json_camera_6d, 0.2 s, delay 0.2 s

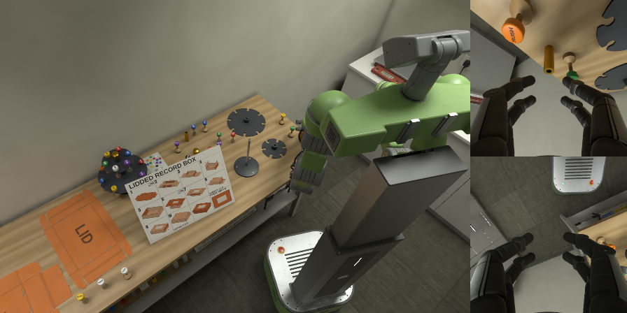R 635 -125 1566, -4 61 79, -97 16 -18, 46, tips 18 -31 146, 18 31 147, -18 31 147, -18 -31 147. L 367 -157 1673, -4 0 100, -100 -2 -4, 41, tips 18 29 146, 18 -29 146, -18 -29 146, -18 29 146. Base. Camera 1324, 4 -61 -79
{"right": {"position": [0.635, -0.125, 1.566], "rotation": [0.237, 0.772, -0.590, -0.971, 0.163, -0.176], "gripper": 0.046, "thumb": [0.018, -0.031, 0.146], "index": [0.018, 0.031, 0.147], "middle": [-0.018, 0.031, 0.147], "ring": [-0.018, -0.031, 0.147]}, "left": {"position": [0.367, -0.157, 1.673], "rotation": [-0.016, 1.000, -0.001, -0.999, -0.017, -0.041], "gripper": 0.041, "thumb": [0.018, 0.029, 0.146], "index": [0.018, -0.029, 0.146], "middle": [-0.018, -0.029, 0.146], "ring": [-0.018, 0.029, 0.146]}, "base": [0.000, 0.000, 0.000]}

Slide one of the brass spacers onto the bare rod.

{"right": {"position": [0.635, -0.125, 1.566], "rotation": [0.237, 0.772, -0.589, -0.971, 0.163, -0.176], "gripper": 0.046, "thumb": [0.018, -0.031, 0.146], "index": [0.018, 0.031, 0.147], "middle": [-0.018, 0.031, 0.147], "ring": [-0.018, -0.031, 0.147]}, "left": {"position": [0.367, -0.156, 1.676], "rotation": [0.007, 1.000, 0.006, -0.999, 0.007, -0.054], "gripper": 0.042, "thumb": [0.018, 0.029, 0.146], "index": [0.018, -0.029, 0.147], "middle": [-0.018, -0.029, 0.147], "ring": [-0.018, 0.029, 0.147]}, "base": [0.000, 0.000, 0.000]}
